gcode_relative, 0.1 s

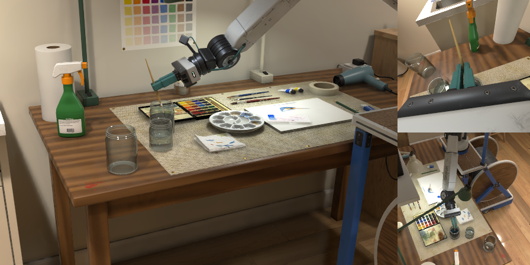R 626 753 894, 15 91 -40, 99 -16 0, 5. Camera -721 1260 1332, 83 -40 -38, -43 -90 1

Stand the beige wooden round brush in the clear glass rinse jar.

G91 G1 X-0.4 Y-2.6 Z-9.4 A0.0 B0.0 C0.0 S0.4
